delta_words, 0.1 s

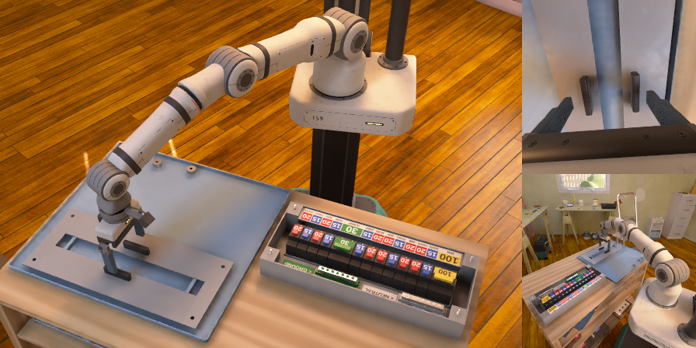R -334 1132 964, 1 100 1, -39 1 -92, 110. Base. Camera 2003, -1 68 73, 100 2 0

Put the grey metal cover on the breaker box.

R left 4 down 5 near 1 tipaway 0 B500500500
